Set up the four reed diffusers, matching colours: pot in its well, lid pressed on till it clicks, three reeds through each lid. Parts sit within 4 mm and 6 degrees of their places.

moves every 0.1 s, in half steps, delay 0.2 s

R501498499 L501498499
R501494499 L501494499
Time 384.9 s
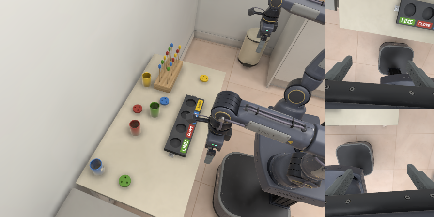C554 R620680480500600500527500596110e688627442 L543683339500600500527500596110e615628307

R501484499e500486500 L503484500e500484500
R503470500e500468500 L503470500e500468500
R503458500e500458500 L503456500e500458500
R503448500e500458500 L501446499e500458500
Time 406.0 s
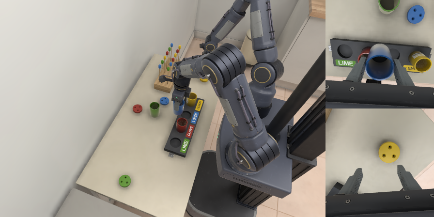C554 R564745489500600500594500535071e594614480 L526722416499600499535501594054e542608363

R512528519500514500500 L535570522
R503522506501508501500 L512558507
R501512499 L501532499
L499510496
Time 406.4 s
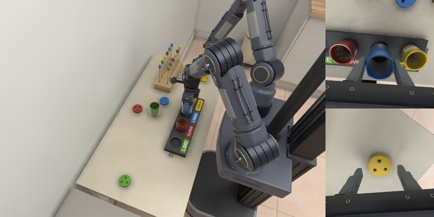C554 R566751495500600499597500524071e592619484 L534736423500600500535501594054e543614376

hold
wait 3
R499498496
R500496494
hold
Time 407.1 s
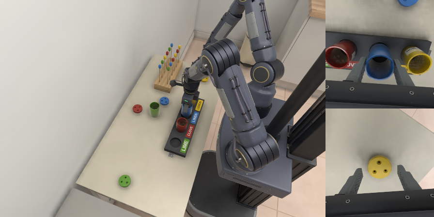C554 R566752495500600500597501524071e591619484 L534737423500600500535500594054e543615377

hold
L500498497
hold
R500506497 L502502496
R500516497 L503510494
R501524499 L504520493
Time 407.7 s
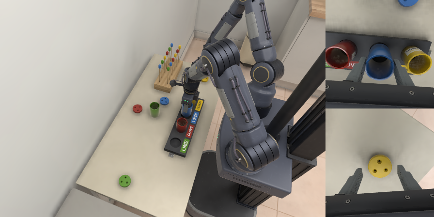C554 R566752494500600500597501524071e591620484 L534737423500600500535500594054e543615377

R501528499 L504528496
R503522497 L501528499
R501508499 L501524499
L502516496
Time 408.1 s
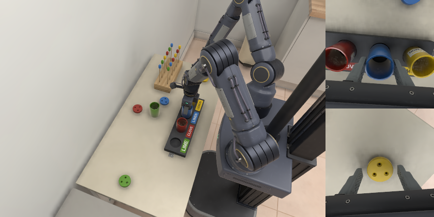C554 R566757494500600500597500524071e587624486 L534742422500600500535501594054e542618380

R501498499
hold
hold
hold
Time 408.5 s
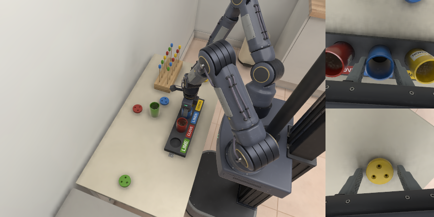C554 R566758494500600500597501524071e587624487 L534745422500600500535500594054e542620381

R500498497501502499460 L501500499500500500516
R500498497501502499460
R500498497500500500460
hold
R501498499500500500460
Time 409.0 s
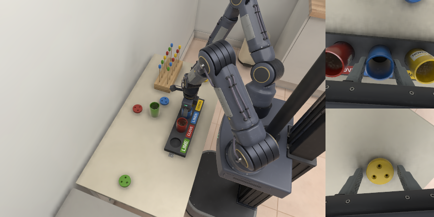C554 R566758494500600500597500524064e586624486 L534745422500600500535500594054e542620381

R501498499500500500460
R501498499500500500490
R501498499500500500490
R502488496500496500490 L500492497
R500472494501492501500 L500480497
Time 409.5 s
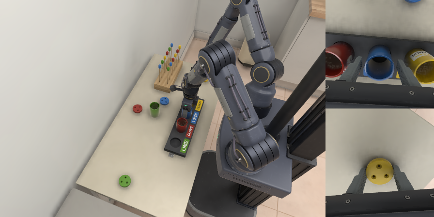C554 R566758494500600500597500524053e587624486 L534745422500600500535500594070e542620382

R496452487501484501500 L500464497e498482477
R490436474500474500500 L499450499e500474467
R483432458499468499500 L487446498
R476438445500466500500e531462468 L470450500
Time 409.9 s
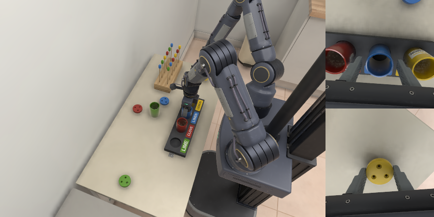C554 R566751493500600500595500533053e592617482 L534740422500600500535500594070e542616377

R470446435500464500500e519468468 L452460504
R467454430500464500500e507474469 L439472508
R466460425500464500500 L430484508
R466466425500466500500 L429492506
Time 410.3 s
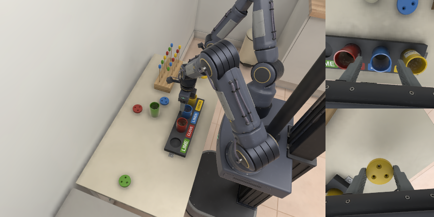C554 R560738481500600500583500556053e596609475 L526730423500600500535500594070e539614371

R466470422499466499500 L425498505
R464474421499466499500 L423500506
R464476421500464500500 L425506507
R463478420499464501500 L425510507
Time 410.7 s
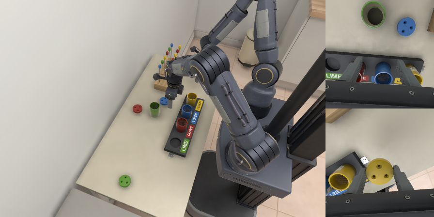C554 R552731465500600500566500575053e594607469 L510729425500600500535500594070e532619370

R466486422499466501500 L435518506
R470498430500468500500 L447526505
R475512444500476500500 L463530504
R487526468500486500500 L482528501
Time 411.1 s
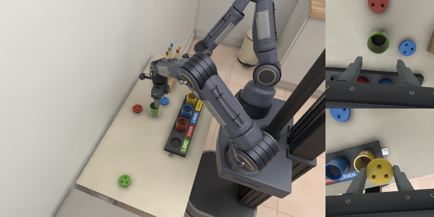C554 R545728449500600500544500590053e587607465 L495732427500600500535500594070e525627372

R496526490500492500500 L497518500
hold
R503502500 L503500497
hold
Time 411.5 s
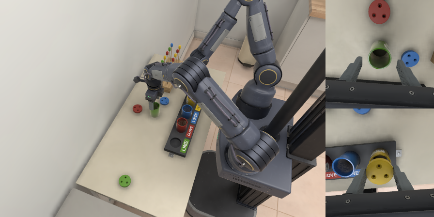C554 R542732443501600500534500594053e581609465 L491737427500600500535500594070e523631374

hold
hold
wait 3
L500508497
L500518497
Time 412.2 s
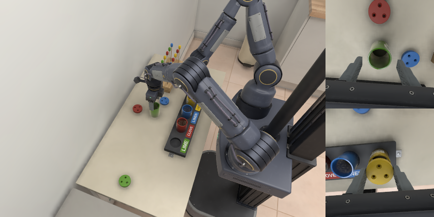C554 R542733443500600500535500594053e581609465 L491737427500600500535500594070e523630374

L500530497
L501538499
L501534499
L500524500
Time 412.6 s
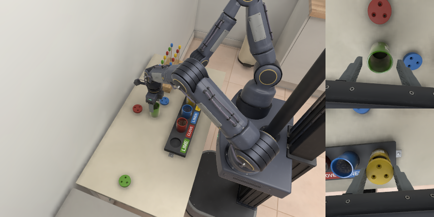C554 R542733443500600500535500594053e581609465 L491744427500600500535500594070e522634375

L501512499
hold
hold
hold
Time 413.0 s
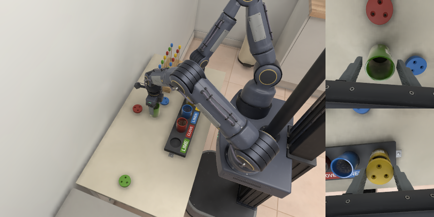C554 R542733443500600500535500594053e581609465 L491747427500600500535500594070e521636376

L501498499500500500479
hold
hold
hold
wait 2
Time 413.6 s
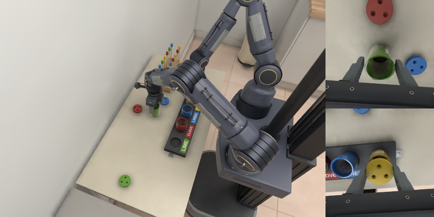C554 R542733443500600500535500594053e581609465 L491747427500600500535500594054e521636376

L503490494
L506476489
L517464468
L535464440
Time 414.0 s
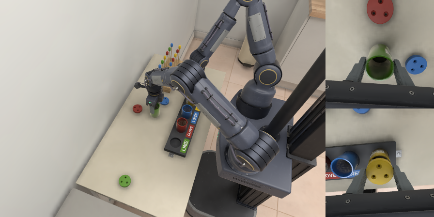C554 R542733443500600500535500594053e581609465 L492745426500600500535500594054e522634375

L546468421
L550472412
L551476411
L551478411
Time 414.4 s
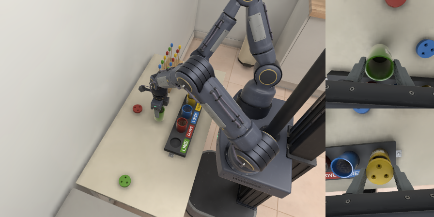C554 R542733443500600500535500594053e581609465 L500738411499600500535500594054e526621365

L551478411
L551478408
L551484414
L546494424e516476452
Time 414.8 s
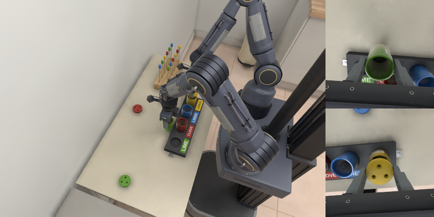C554 R542733443500600500535500594053e581609465 L511734392499600500535500594054e532610353

L534506443e505490470
L517520471e494504500
L506522489e488510514
L503512497500500500500e493508510
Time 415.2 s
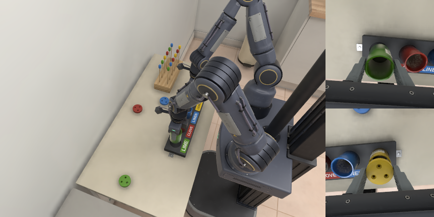C554 R542733443500600500535500594053e581609465 L518735380500600500535500594054e534607347

L501502499e497502503
Le500502500
hold
L503502500
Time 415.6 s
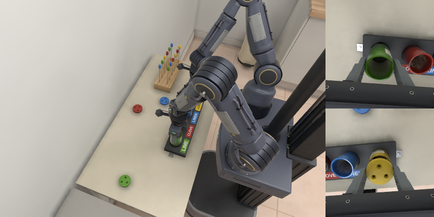C554 R542733443500600500535500594053e581609465 L518737380500600500535500594054e534608348

L504510502
L503522500
L501528499
L501528499
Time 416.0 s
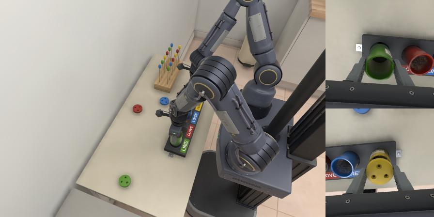C554 R542733443500600500535500594053e581609465 L519740380500600500535500594054e532609351

L501524499
L503516500
hold
L501500499
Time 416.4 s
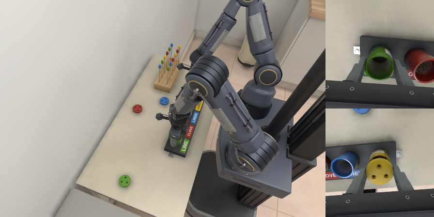C554 R542733443500600500535500594053e581609465 L519745380500600500535500594054e530613355

hold
hold
R501510499
R501520499
R501526499
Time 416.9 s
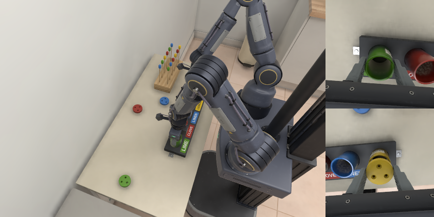C554 R542733443500600500535500594053e580610465 L519745380500600500535500594054e530613355

R501524499
R501522499e480514505
R501516499
R503512500500502500500
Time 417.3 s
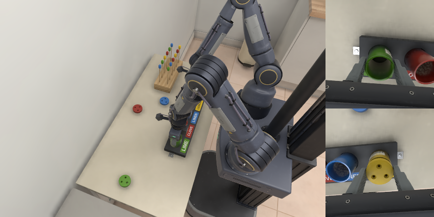C554 R542738443501600500535500594053e575613465 L519745380500600500535500594054e530613355

R503512500
R503506500
R503500500
R503500500500500500500
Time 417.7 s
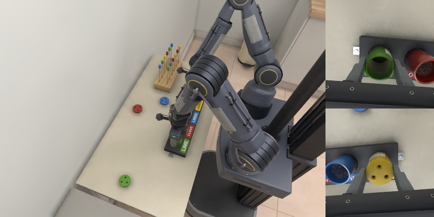C554 R542739443500600500535500594052e575613465 L519745380500600500535500594054e530613355

hold
hold
R501506499
R501514499
R501518499
